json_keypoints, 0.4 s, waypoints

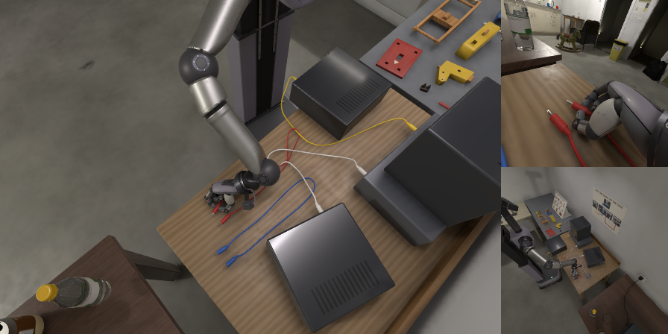R 415 -527 779, 27 -53 -81, -88 -48 2, 3, tips 14 27 90, 15 47 92, 6 37 55, -9 34 50. Base. Camera 651 -557 1560, -34 22 -92, 57 82 -2
{"arm": {"points": [383.1, -464.0, 875.9, 425.4, -521.7, 778.9, 405.4, -532.6, 779.3], "thumb": [14.1, 26.9, 89.9], "index": [15.4, 47.4, 91.6], "middle": [5.7, 37.2, 55.4], "ring": [-8.7, 34.5, 49.5]}, "base": [0.0, 0.0, 0.000]}

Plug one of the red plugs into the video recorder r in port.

{"arm": {"points": [384.5, -447.4, 908.9, 429.5, -504.0, 812.6, 412.3, -514.2, 812.7], "thumb": [14.4, 29.6, 89.1], "index": [15.5, 44.4, 90.1], "middle": [5.7, 37.2, 55.3], "ring": [-8.7, 35.3, 48.7]}, "base": [-0.1, 0.0, 0.000]}
